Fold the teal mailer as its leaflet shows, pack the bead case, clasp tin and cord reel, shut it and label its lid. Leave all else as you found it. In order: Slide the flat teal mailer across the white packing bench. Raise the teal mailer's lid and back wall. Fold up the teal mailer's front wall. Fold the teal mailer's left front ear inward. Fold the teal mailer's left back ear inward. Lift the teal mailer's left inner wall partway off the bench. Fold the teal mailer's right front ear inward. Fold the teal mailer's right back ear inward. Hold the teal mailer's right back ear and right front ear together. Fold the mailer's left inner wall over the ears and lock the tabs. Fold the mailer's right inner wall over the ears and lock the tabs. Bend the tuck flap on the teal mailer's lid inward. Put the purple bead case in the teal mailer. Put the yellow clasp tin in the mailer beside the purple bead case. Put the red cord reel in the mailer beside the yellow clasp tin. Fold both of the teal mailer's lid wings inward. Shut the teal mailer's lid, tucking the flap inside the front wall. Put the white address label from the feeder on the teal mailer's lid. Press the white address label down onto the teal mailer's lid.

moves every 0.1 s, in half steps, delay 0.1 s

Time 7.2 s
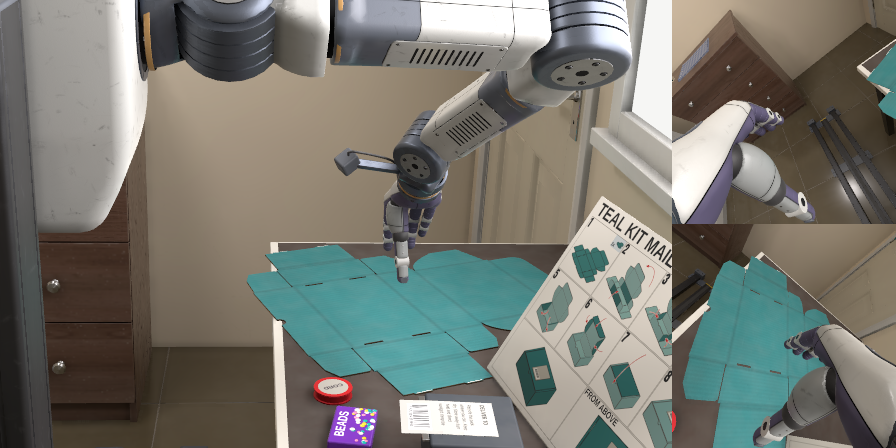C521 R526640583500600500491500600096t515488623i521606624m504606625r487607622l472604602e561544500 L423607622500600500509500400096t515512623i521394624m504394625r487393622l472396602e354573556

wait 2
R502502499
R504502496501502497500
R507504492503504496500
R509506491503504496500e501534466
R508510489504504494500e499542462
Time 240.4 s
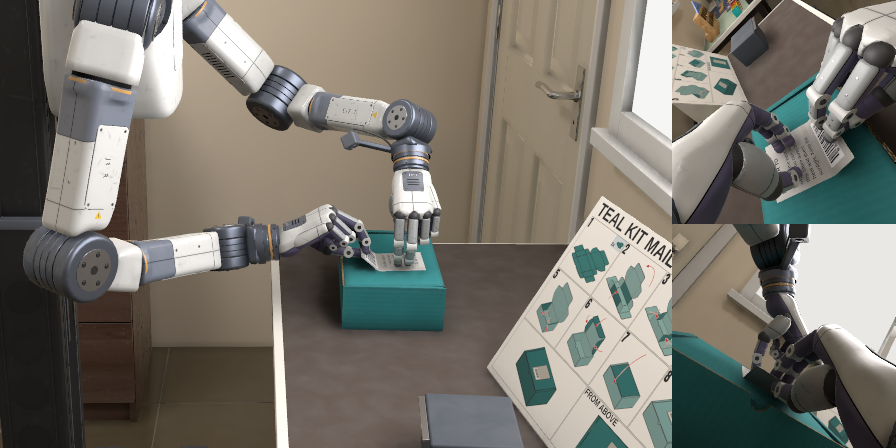C521 R514658637586550508550413505000t515540624i524552625m506551625r490543556l478541551e415638565 L532661638500600498492502600025t517473624i524433626m507433625r490460566l479461559e474616719

L526508503m499499501
L526508503t495502501
Rt500512495i498494498m500492496 L526508503
L524510504t494503500
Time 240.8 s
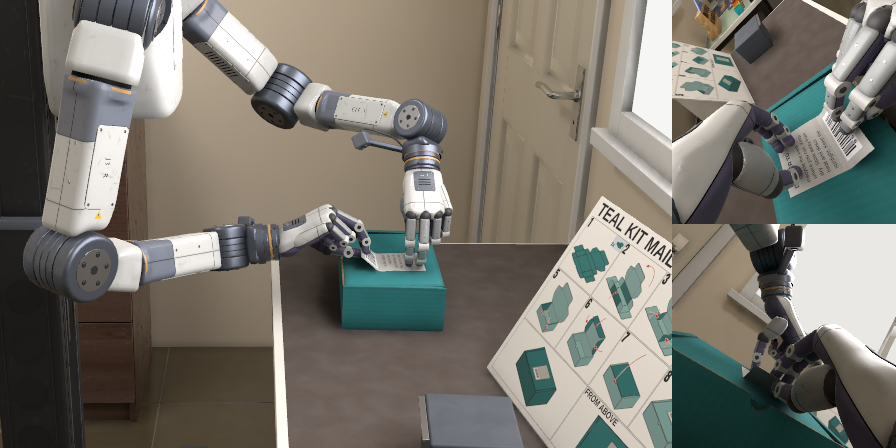C521 R514658637586550508550413505000t515540624i524552625m506551625r490543556l478541551e415638565 L536660638500600498492502600024t517472625i524433626m506432626r490460566l479461559e477615717

L520512504t493503500
L515514504t493504500
hold
Lt492504500
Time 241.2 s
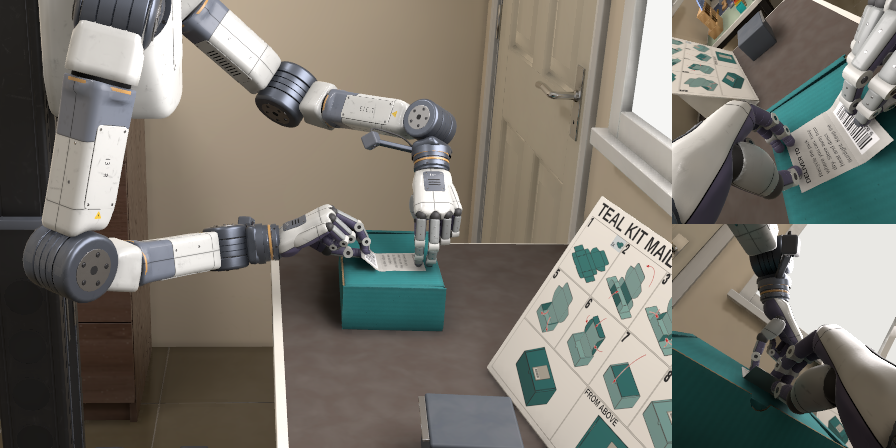C521 R514658637586550508550413505000t515540624i523551625m507550625r490543556l478541551e415638565 L540660638500600498492502600025t517472624i524433626m506432626r490460566l479461559e479614715

Lt492504500
hold
R502502499 Lt494504500
hold
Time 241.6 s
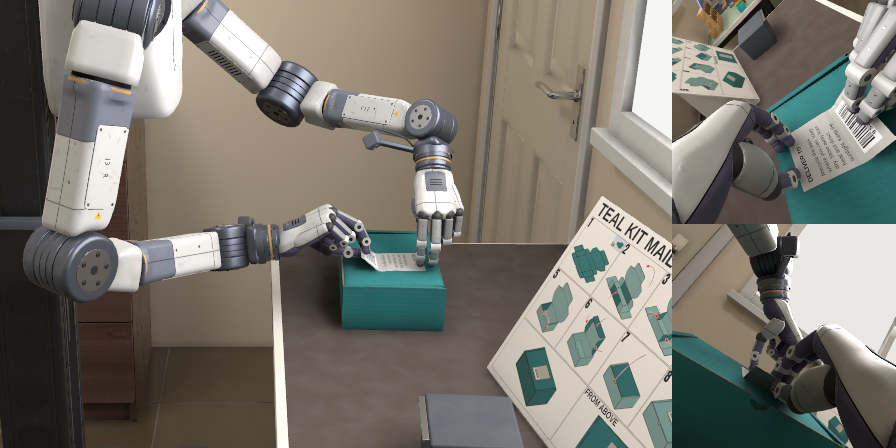C521 R514658637586550508550413505000t515540624i523551625m507550625r490543556l478541551e415638565 L540660638500600498492502600026t514473624i524433626m506432626r490460566l479461559e479614715

hold
R502500499 Lt497503501
Rt500511497i499496499m499494497 Lt498502501m501500500
Rt500504499i500498500m500498499 Lt499502501
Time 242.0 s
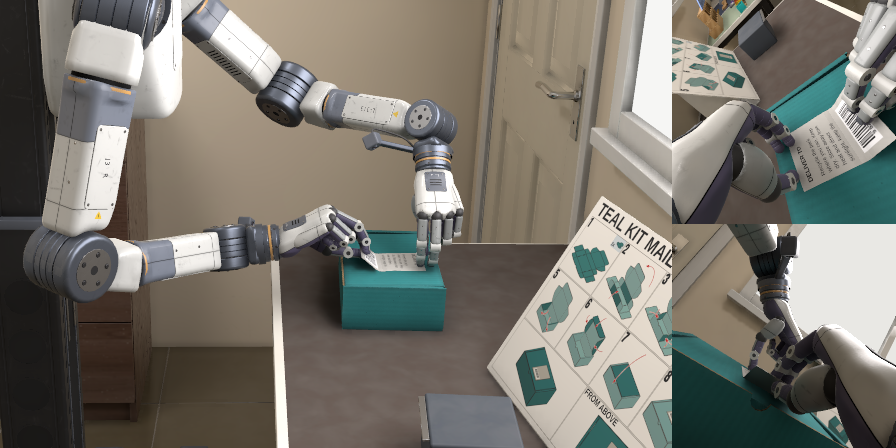C521 R514658637586550508550413505000t515540624i523551625m507551625r490543556l478541551e415638565 L540660638500600498492502600027t512475624i524433626m506432626r490460566l479461559e479614715

Rt500499500i500501500m500501500
Rt500497500i500503500m500503500 Lt500502501
Rt500495500i500505500m500505500
Rt500491500i500508500m500510500r500499504l500499503 Lt500502501
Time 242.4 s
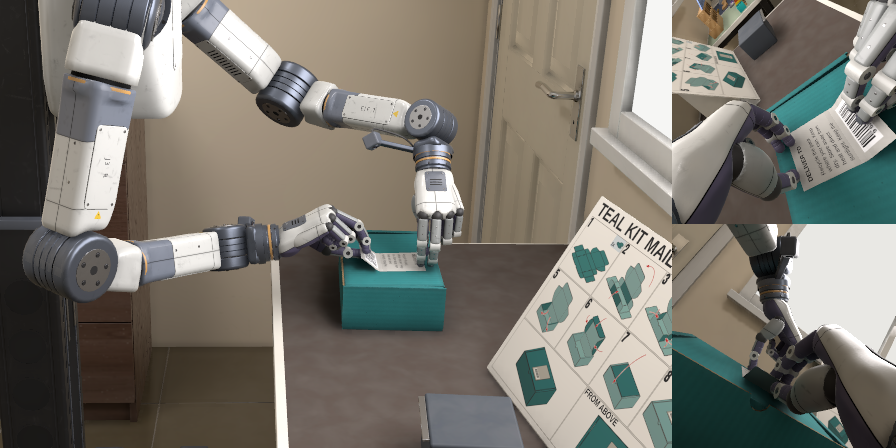C521 R514658637586550508550413505000t515539624i523553625m507552625r490543556l478541551e415638564 L541660638500600498492502600027t512474624i524433626m507432626r490460566l479461559e479614715

Rt500491500i500507500 L499514503t501502500
Rt500492500r500498507l501498506
Rt499494500 Lt502502500
R496502502r500501503l500500503
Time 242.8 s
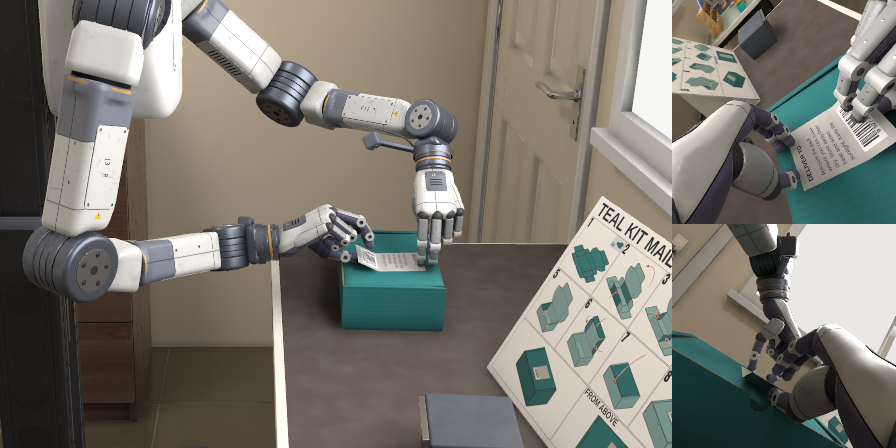C521 R514658637586550508550413505015t515531624i523561625m507562625r490541560l478540555e415638564 L541660638501600498492502600026t513474624i524433626m507432626r490460566l479461559e479614715

R491502500t499495501r500500502l500500502
R487502500r500500502 Lt502502501
R484502499r500499502 Lt502501501
R480502501l501500501 Lt502501501
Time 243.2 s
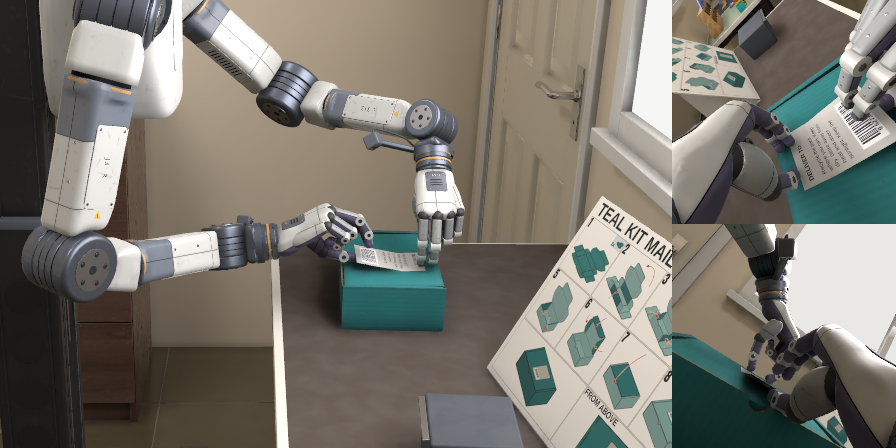C521 R513658637586550508550413504017t515529624i523561625m507562625r490541565l478539559e414638564 L541660638500600498493502600026t514474624i524433626m507432626r490460566l479461559e479614715

R480502501r500499501
R485502501t499496501
hold
Lt498503501
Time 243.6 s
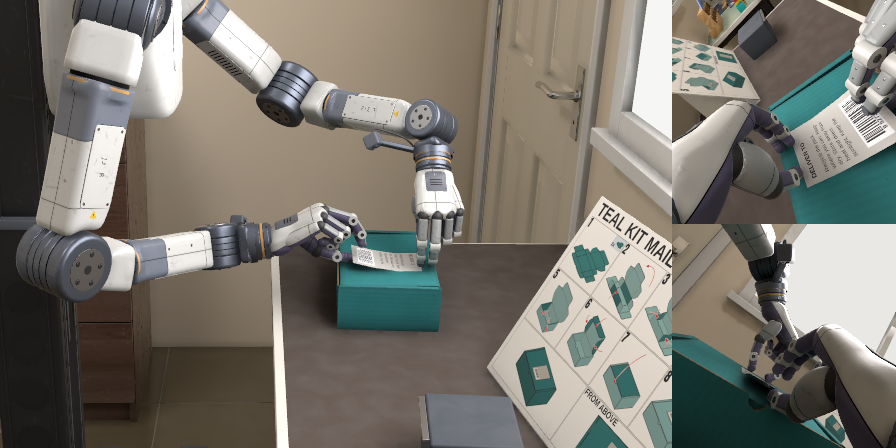C521 R510658637586550508550413504018t515529624i523561625m507562625r490540566l479539559e413637564 L540660638500600498492502600025t517473625i524433626m507432626r490460566l479461559e479614715

hold
Rt500498500 Lt497503500
hold
R498498496t500502500i501501500 Lt496503500
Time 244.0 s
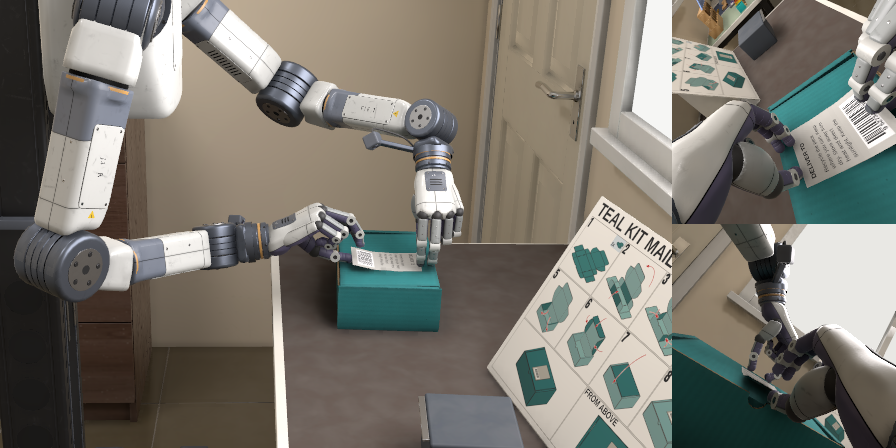C521 R510658637586550508550413505018t515528625i523561625m507562625r490540566l479539559e412637563 L540660638500600498492502600025t517473625i524433626m507432626r490460566l479461559e479614715

R488486488499500503500
R480480478499500507500t500499500i500504500m500504500 Lm499500500
R484488468499502516500
R492500461498504523500t500495500i500506500m500506500 L499510503t495503501
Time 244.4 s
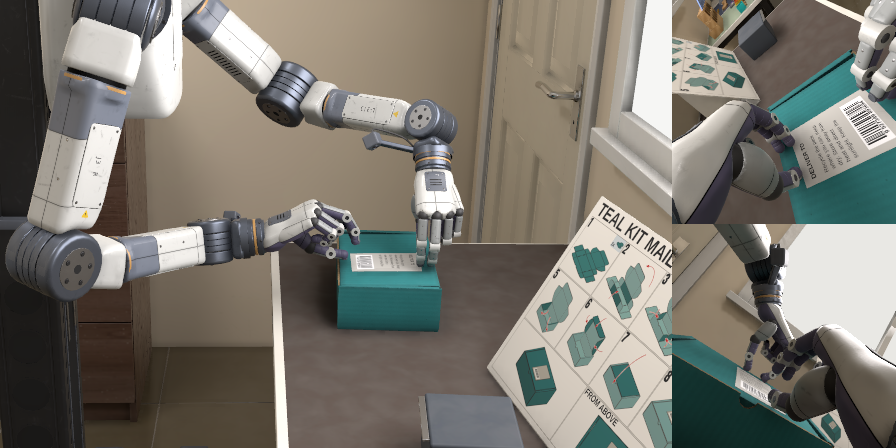C521 R508656635585552508552415505018t515530625i524563625m507563625r490540566l479539559e409636561 L540660638500600498492502600025t517473624i524433626m507433626r490460566l479461559e479614715

R497506462498504528500 L496502502
R498508461498504528500t501494500i500506500m500506500 L490494503
R498506459499504530500 L481490503t497504500
R496506460498504528500t500493500i500507500m499506500 L470488499t501500500
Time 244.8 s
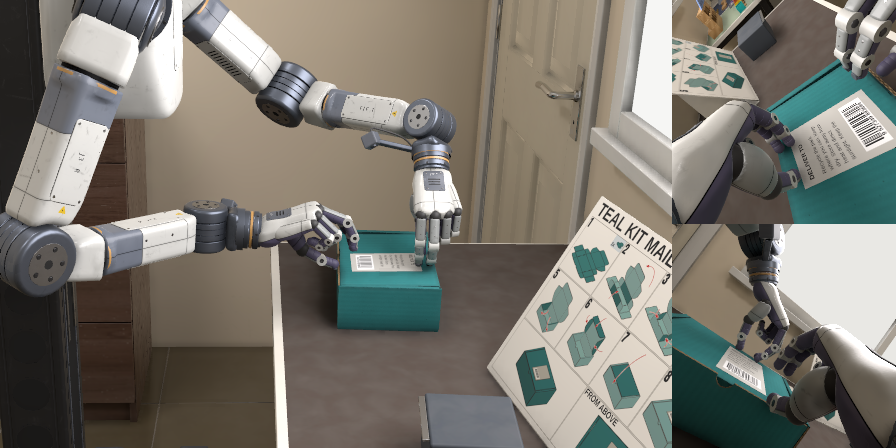C521 R506657627574567505566425504030t515524625i524569625m507569625r490540566l479539559e401633558 L539660638500600498492502600027t512475625i524433626m506433626r490460566l479461559e479614716

R494510461498504528500t500495500i500505500 L461492497t503498500
R497520466499504525500t500496500m500504500 L455496495t503497500
R500530478499504516500 L456498497
R499536489498502510500 L458502496
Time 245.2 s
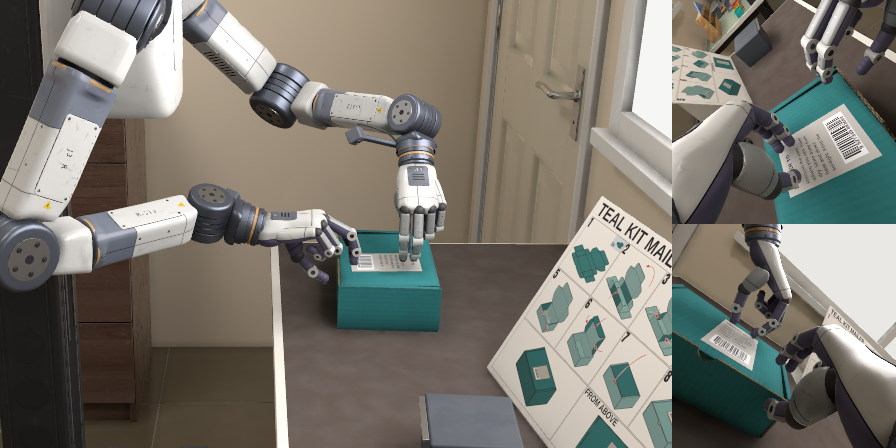C521 R504659619560580503580440503042t515518625i524576625m506575625r490540566l479539559e398630556 L532658638500600498492503600027t514475625i524433626m506433626r490460566l479461559e475616720

R498532496 L466508499
R500522500 L477514498
R500518500 L488514499
R500516500 L494514501
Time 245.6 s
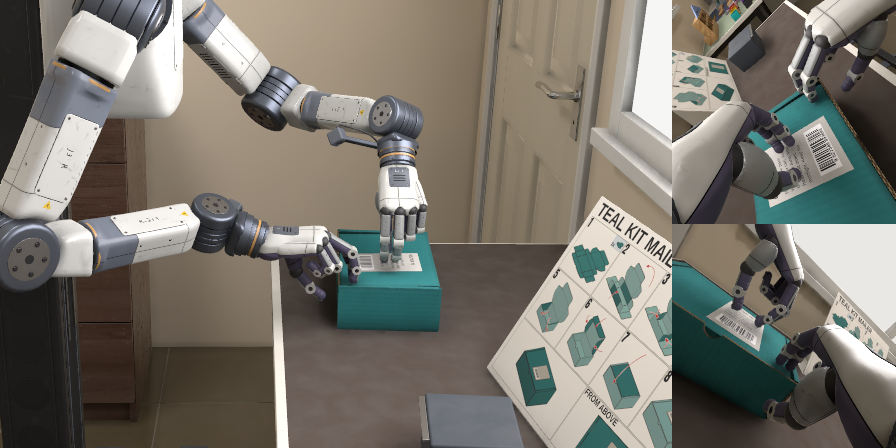C521 R504666618557582502582443503044t515517624i524576625m507577625r490540566l479539559e398631557 L525659637500600497492503600026t515474625i524433626m506433626r490460566l479461559e471618723

L494510501
Rm500498501 L488508499
L479508499
Rm500497501 L473508500t502500500
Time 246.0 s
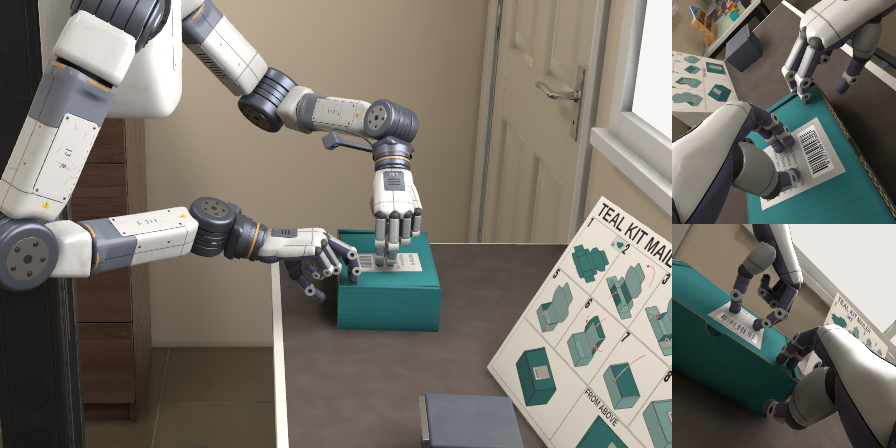C521 R504666618558581502581442503045t515517624i524577625m507579625r490540566l479539559e398631557 L523661637501600497493503600025t513473625i524433626m506433626r490460566l479461559e469619723

Rm499496501 L473508500
L473508500t503501500
L473508500t504502500
Rm500495501 L473508500
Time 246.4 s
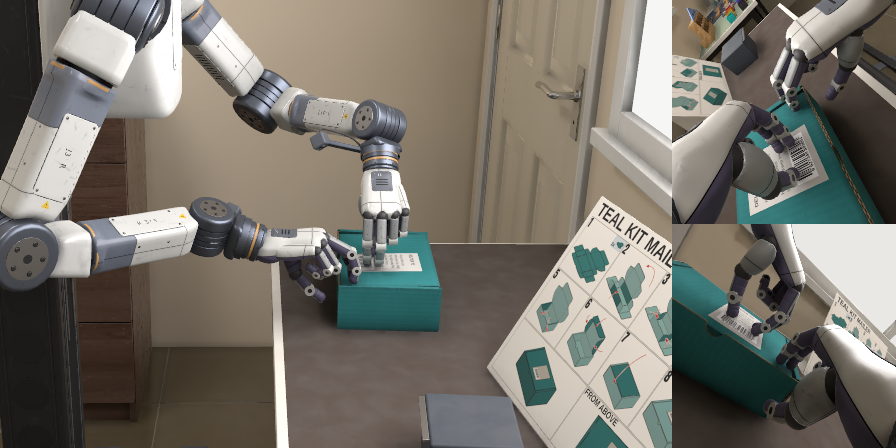C521 R504666618558581502581442503046t515517624i524577625m506578625r490540566l479539559e398631557 L518661637501600497493503600025t513472624i524433626m506433626r490460566l479461559e467620725

L473506500
Ri500499500 L478506500t503502500
Rm500495500
Ri500499500m500494500
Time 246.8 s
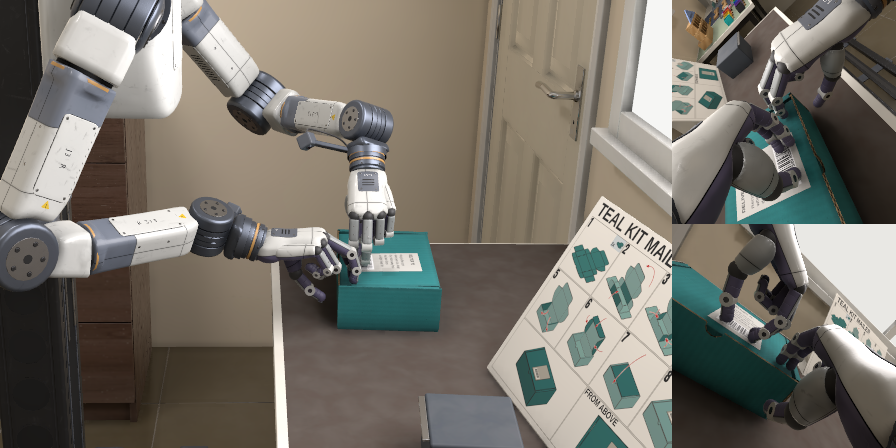C521 R504666618559581502581441503045t515517624i524576625m506578625r490540566l479539559e398631557 L513661637501600498493503600025t515473624i524433626m506433626r490460566l479461559e464621727

L500504500t502502501m501500500
hold
hold
R500504500m500494500 L500496500t501502501
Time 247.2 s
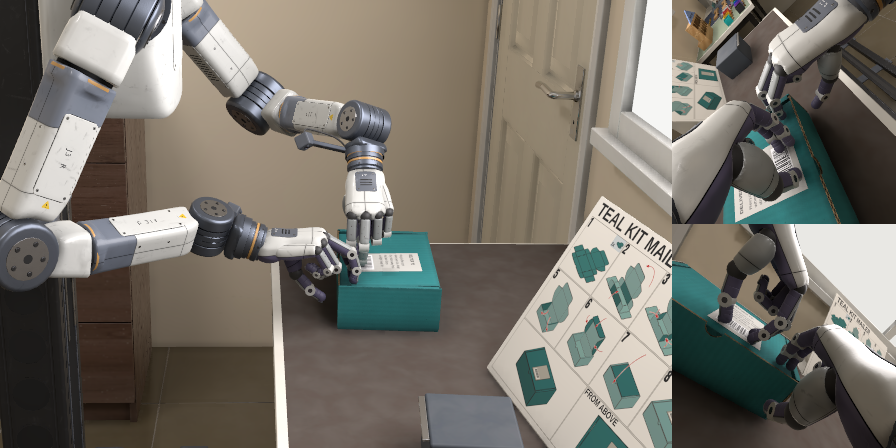C521 R504666618559581502581441503045t515517624i524576625m506578625r490540566l479539559e398631557 L512661637500600497493503600026t516474624i524433626m507433625r490460566l479461559e464621727

R497492499 L500484500
R496480496i500501500 L503472505t500501500
R495472489500498500500t500497500i500503500m500499500 L500468513497500499500t499501500i500497500m500497500
R491464473m500506500 L496470542492496497500
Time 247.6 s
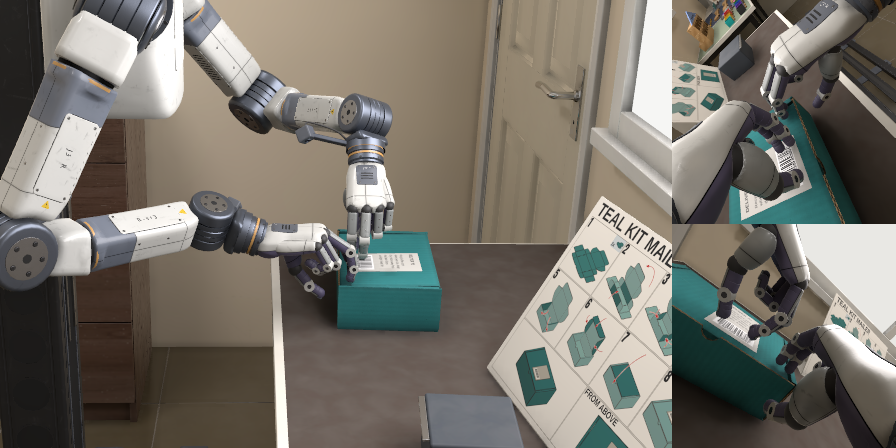C521 R503663617557582502582443503043t515517624i524577625m506572625r490540566l479539559e397630555 L512656638500600497493503600029t517476625i524432626m507432625r490460566l479461559e465620728

R489460454501496497500t500498500 L494474574486492498500t498501500i500497500
R490458443501494497500t500496500i500504500m500508500 L493478595483490497500t499504500i500496500m500496500
R490460438500494496500t500498500i500503500m500504500 L492480602481490498500t499502500i500498500m500498500
R489462436500494496500t500495500i500505500m500506500e494450425 L493482599481490498500t500505500i500495500m500495500
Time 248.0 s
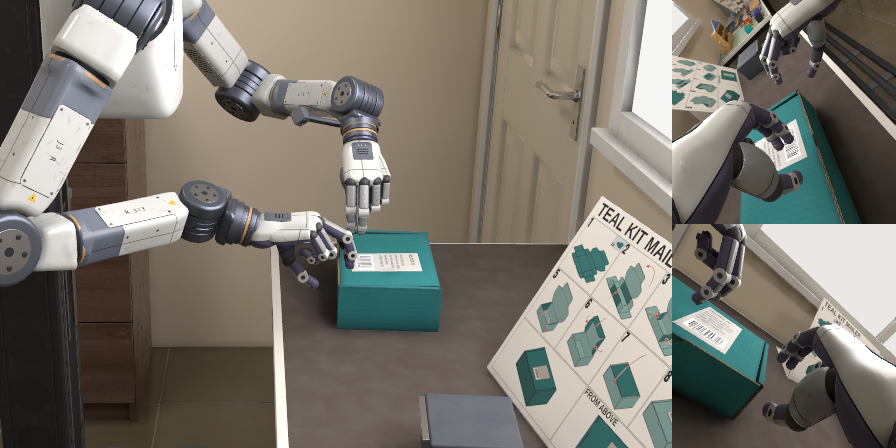C521 R501654606559581504581441506053t515513624i524581625m506581626r490540566l479539559e394623543 L511651655503599486487515598036t515479625i524428626m507428625r490460566l479461559e453617744

R489460436500494496500t500497500i500503500m500503500e496444424 L493480599481490498500t500502500i500498500m500498500
R490460438501494497500t500494500i500505500m500505500e496438428 L493480599483490497500t500506500i500494500m500494500
R491460440501496497500i500504500e492434435 L492480602483490497500t500502500i500499500m499498500
R493472459 L491482600482490495500t500507500i500494500m499494500
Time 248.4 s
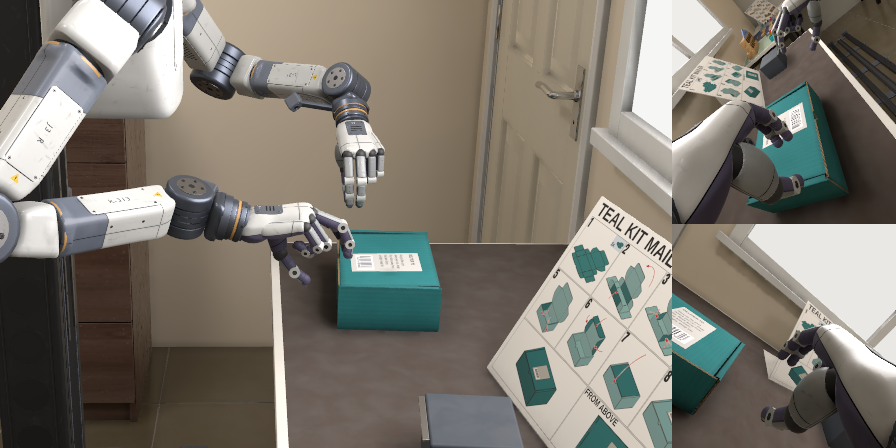C521 R499647595560580507579439509062t515508625i524585625m506585626r490540566l479539559e394613531 L510647673506597475481526595044t515483625i524423626m507423626r490460566l479461559e442612755

R497490484499500498500 L491482600480490496500t500502500i500499500m500499500
R501500497 L492482602481490498500t500507500i500493500m500494500
L493482599481490498500
L495486567
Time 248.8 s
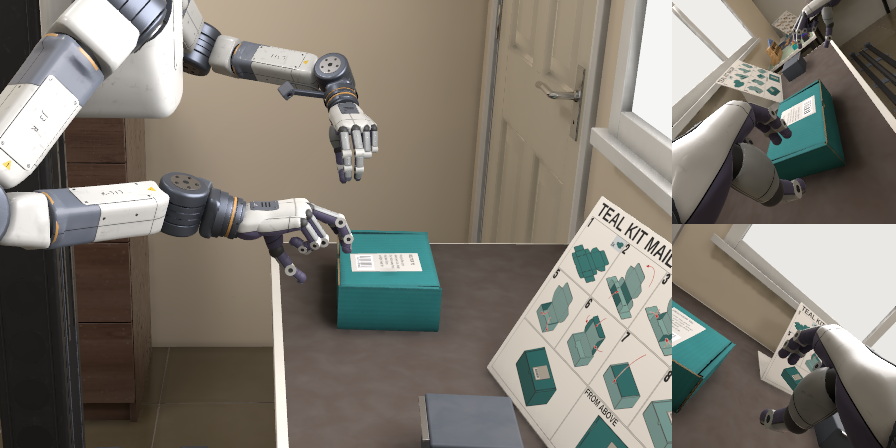C521 R499644591561579508578439510066t515506625i524587625m506587626r490540566l479539559e393607526 L508643693511592463475539589054t515488625i524418626m506419626r490460566l479461559e427603765

L498494528496498500500
hold
L501502497500500500500
R500500500
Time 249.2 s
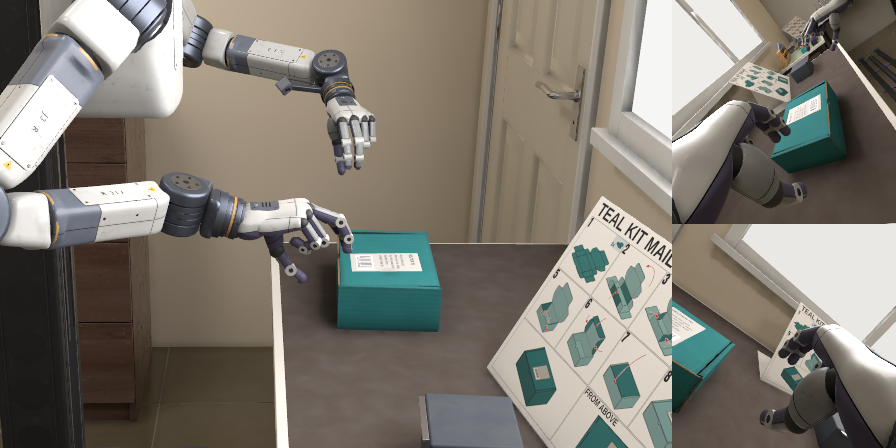C521 R499645591561579507578439509066t515506625i524587625m506587626r490540566l479539559e393607526 L507642699512591460473542587060t515491625i524416626m506416626r490460566l479461559e423599768

L500500500
hold
hold
L500500500
L498500501
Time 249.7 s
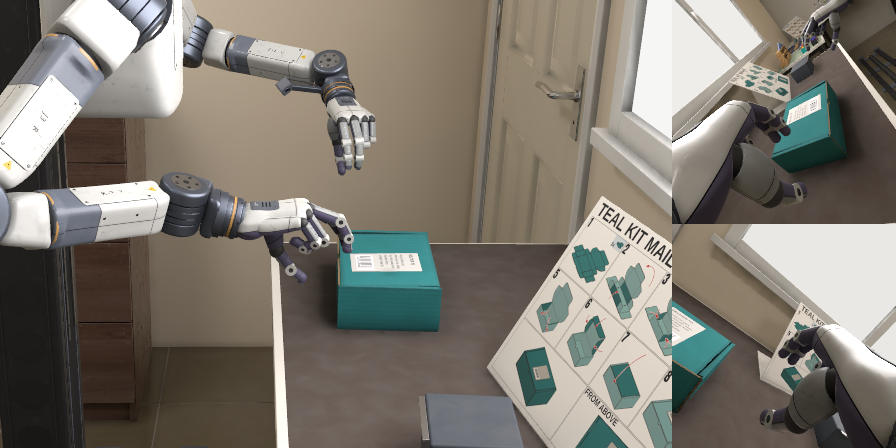C521 R499644591561579507578439509066t515506625i524587625m506587626r490540566l479539559e393607526 L508642699512591460474542587060t515491625i524416626m506416626r490460566l479461559e423599768

hold
hold
hold
L507506454508504503500m500501500
L513512409517510503500t500495499i499502499m500503499r500500499l500500499
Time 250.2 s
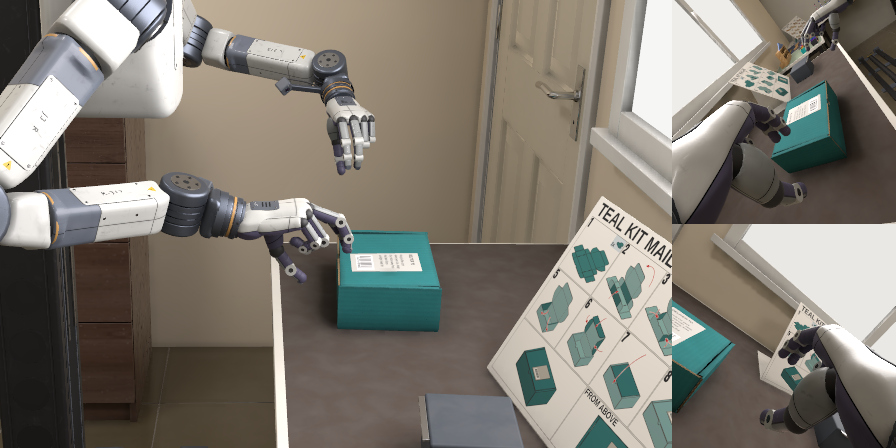C521 R499644591561579507578439509066t515506625i524587625m506587626r490540566l479539559e393607526 L507642699512591460474542587060t515491625i524416626m506416626r490460566l479461559e423599768

L518512382521512503500t500497500i500504500m500505500r500500501l500501500
L518512382521512503500t500496500i500505500m500505500r500500501l500500501e584548450
L514512384521512503500t500496500i500505500m500505500l500500501
L513514386521512503500i500505500m500505500
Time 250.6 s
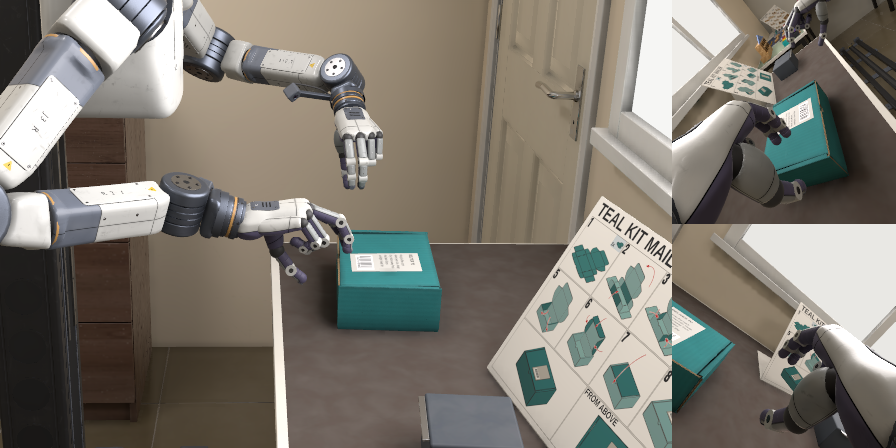C521 R499645591561579507578439509066t515506625i524587625m506587626r490540566l479539559e393608526 L510645679507595471479530593052t515487625i524419626m506421625r490460566l479461560e437606761

L516512387521512503500t500496500i500505500m500505500
L515514386520512504500t500496500i500505500m500505500
L515514386520512504500t500496500i500505500m500505500
L514520393520510504500t500496500i500505500m500505500
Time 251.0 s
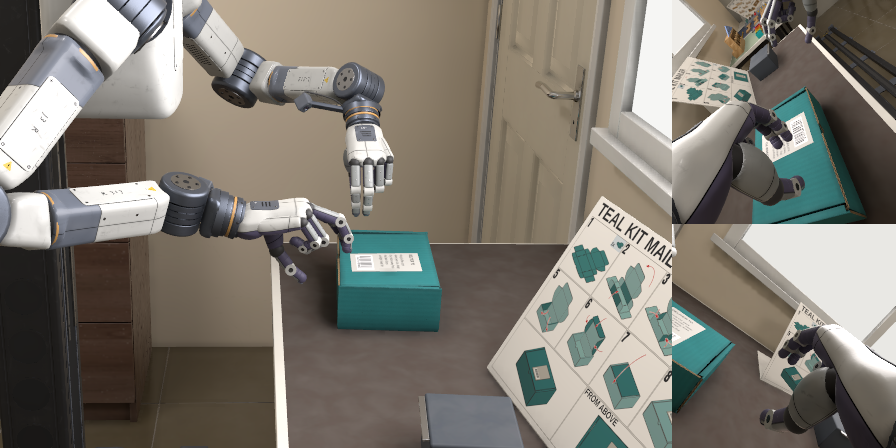C521 R499644591561579507578439509066t515506625i524587625m506587626r490540566l479539559e393608526 L513648656503599485487515598041t515482625i524426625m506427625r490460566l479461560e456614745

L511532414517508503500t500495500i500505500
L506548444510506502500t500495500i500504500m500502500
L503550474504504500500t500495500
L499542494t500495499i500503499m500503499r500500499l500500499
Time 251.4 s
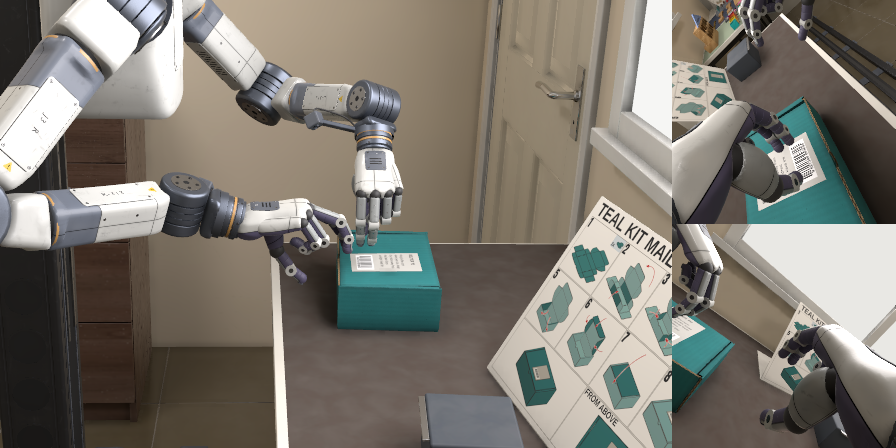C521 R499645591561579507578439509066t515506625i524587625m506587626r490540566l479539559e393608526 L515654638500600497493503600030t515477625i524432626m506432625r490460566l479461560e468617728

L498530501t500499500i500501500m501500500
L500522500t500499500i500499500
L502516499
L500516500i500499500r500500501l501500500
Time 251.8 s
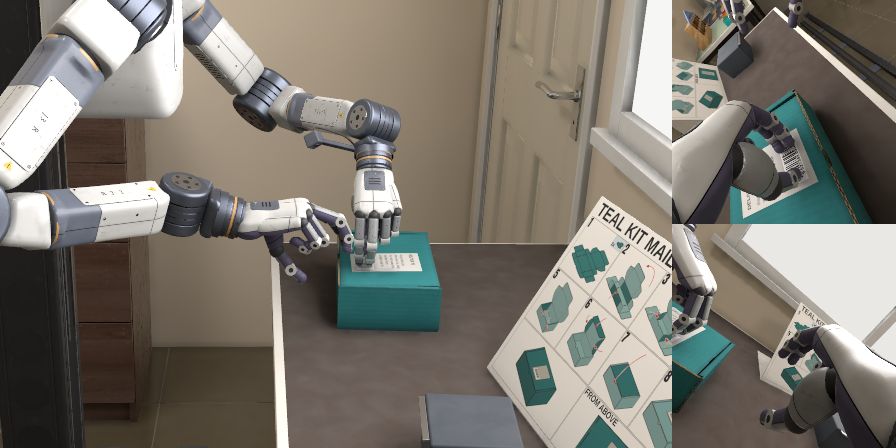C521 R499644591561579507578439509066t515506625i524587625m506587626r490540566l479539559e393608526 L515661637500600497494502600026t515474624i524433625m507433625r490460566l478461559e467619727

L501518502t499499500m499500500
hold
hold
Lt498499500
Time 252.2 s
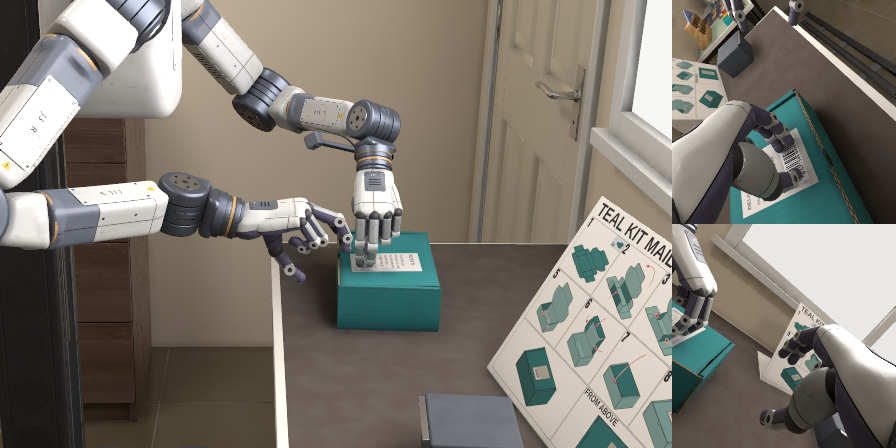C521 R498644591561579507578438509066t515506625i524587625m506587626r490540566l479539559e393608526 L516661637500600498494502600027t516474624i524432625m506432625r490460566l479461559e467619726

L498518501
L498510501
L500496500t498499500
L502482504
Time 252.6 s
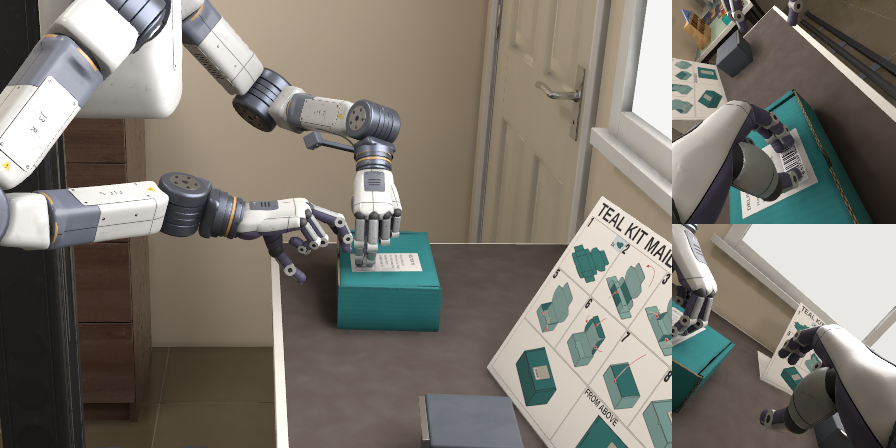C521 R499644591561579507578438509066t515506625i524587625m506587626r490540566l479539559e393608526 L515661637500600498494502600027t515474624i524432625m506432625r490460566l479461559e467619726

L500470509496498500500
L494466529493496499500t500503500i500498500m500498500
L489470559490496498500t501503500
L488474584486494498500t501505500i500496500m500496500
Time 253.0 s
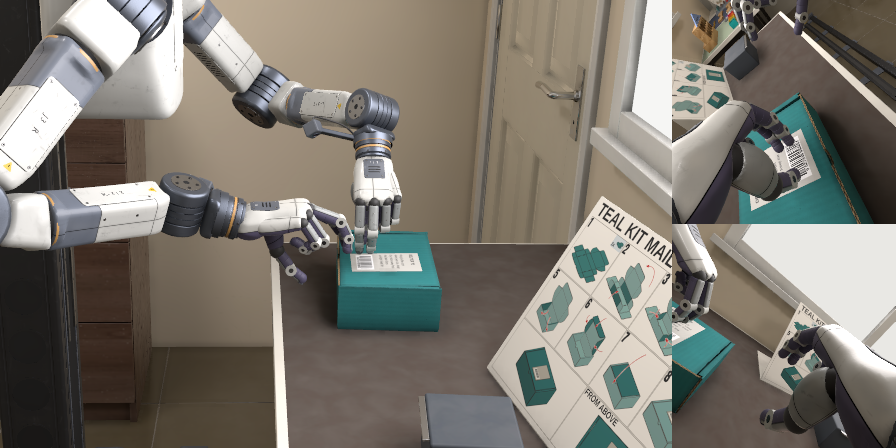C521 R499644591561579507578439509066t515506625i524587625m506587626r490540566l479539559e393608526 L515655641500600495492505600028t514475624i524431625m506431625r490460566l479461559e466618729

L484478595483492497500
L484480595483492497500t500505500i500495500m500495500
L484478595484492499500
L485478597484492499500t500505500i500495500m500495500
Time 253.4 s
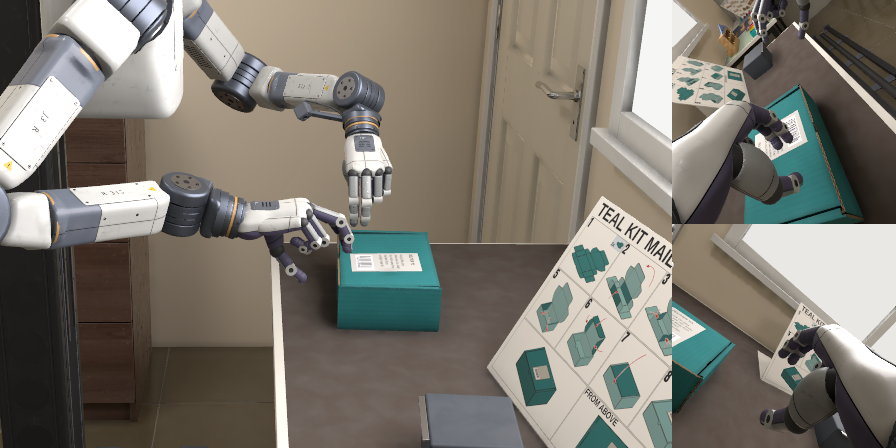C521 R499644591561579507578439509066t515506625i524587625m506587626r490540566l479539559e393608526 L512651660503599484487516598038t515480624i524427625m506426625r490460566l479461559e454615746

L485478597484492499500
L485480597483492497500t500505500i500495500m500496500
L485478597483492497500i500497500m500497500
L484480595484492499500t500505500i500496500m500495500
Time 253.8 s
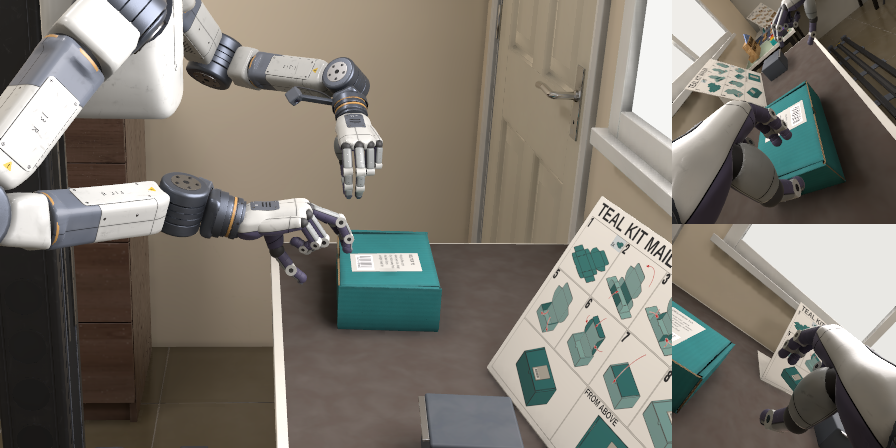C521 R499644591561579507578439509066t515506625i524587625m506587626r490540566l479539559e393608526 L509646679506596473482528594048t515485624i524421625m506422625r490460566l479461559e439608759

L486480594484492499500i500497500
L489484572488494499500m500498500
L494490538
L498498510498500501500
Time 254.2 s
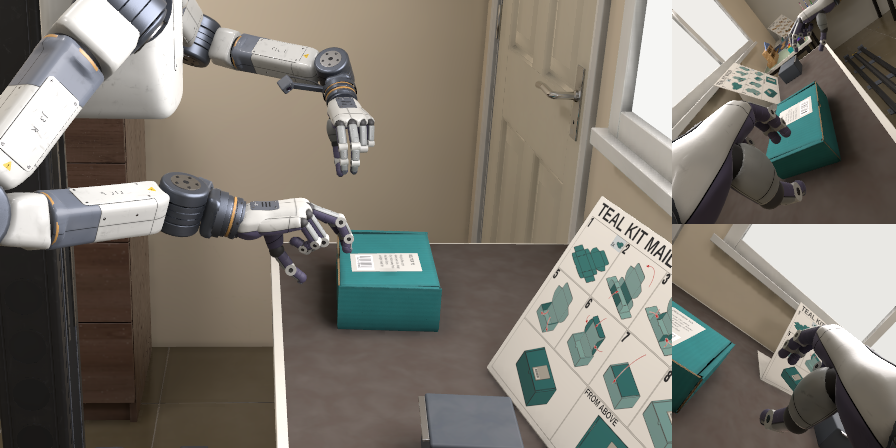C521 R499644591561579507578439510066t515506625i524587625m506587626r490540566l479539559e393608526 L506642695509593464478537590056t515489624i524418625m506418625r490460566l479461559e427599768

hold
hold
hold
hold
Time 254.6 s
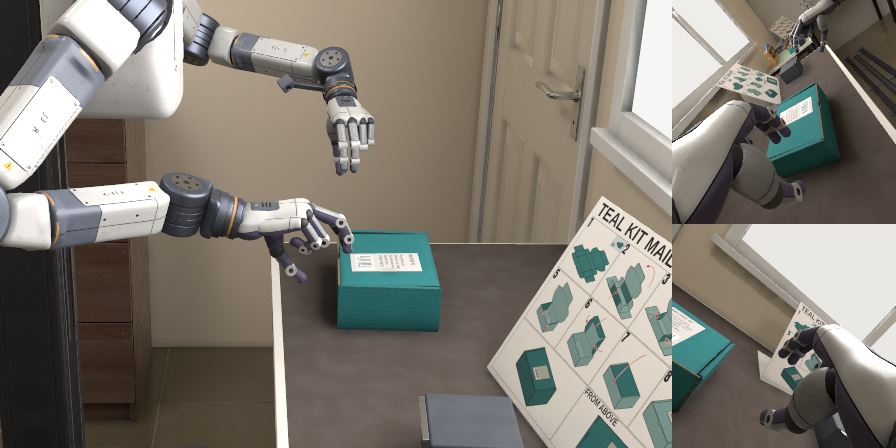C521 R499645591561579507578439509066t515506625i524587625m506587626r490540566l479539559e393608526 L506642696509593463478538590056t515489624i524418625m506418625r490460566l479461559e426598768

hold
hold
hold
hold
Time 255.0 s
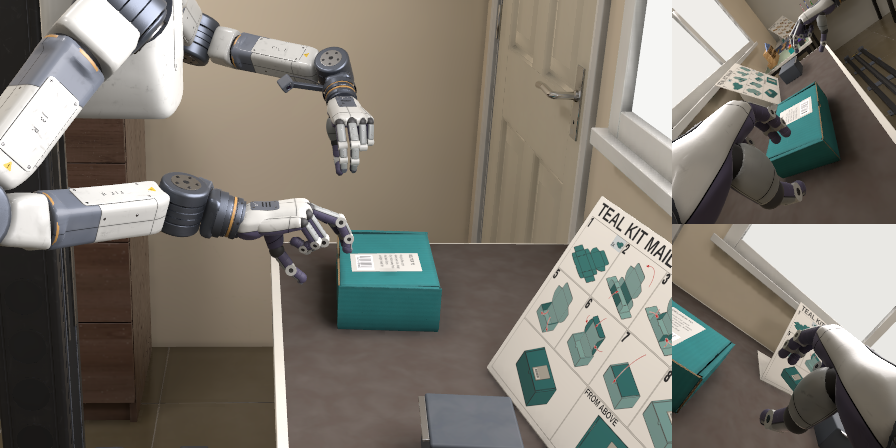C521 R499644591561579507578439509066t515506625i524587625m506587626r490540566l479539559e393608526 L506642696509593464478537590056t515489624i524418625m506418625r490460566l479461559e426598768

hold
hold
hold
hold
